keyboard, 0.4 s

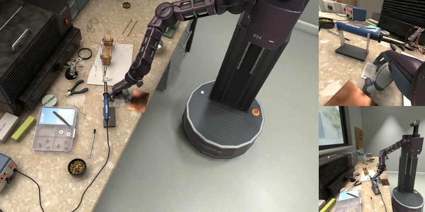R -82 1316 791, 1 88 -47, -100 0 -2, 28, tips 14 12 91, 13 69 91, 5 36 59, -8 34 53, -18 33 48. Camera 2116, 7 86 51, 100 -8 0

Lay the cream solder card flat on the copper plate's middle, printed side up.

> d19 r24 w1 x15 middle 0 0 -2 ring 0 0 -1 little 0 0 -1
